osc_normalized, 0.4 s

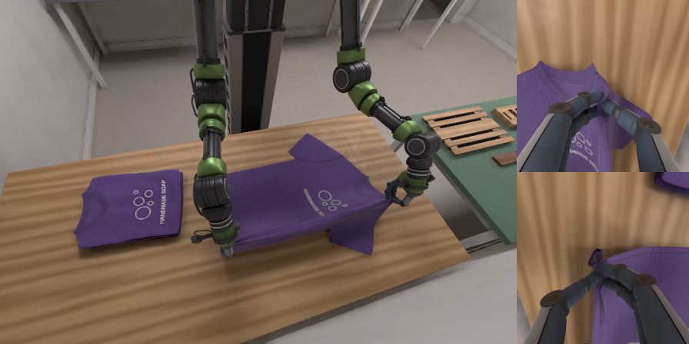R 688 -311 922, 0 0 -100, -99 -10 0, 0, tips 0 -11 145, 12 5 146, -12 7 146. L 691 312 922, 0 0 -100, 99 -11 0, 0, tips 0 7 145, 12 -7 146, -12 -7 146. Base. Camera 892 -325 1663, -49 22 -84, 29 95 8

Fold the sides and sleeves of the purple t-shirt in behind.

[-0.001, 0.000, 0.241, 0.000, 0.000, 0.000, 1.00, 0.000, 0.000, 0.000, 0.000, 0.000, 0.000, 0.000, 0.000, 0.000, -0.001, 0.001, 0.239, 0.000, 0.000, 0.000, 0.99, 0.000, 0.000, 0.000, 0.000, 0.000, 0.000, 0.000, 0.000, 0.000, 0.000, 0.000, 0.000]
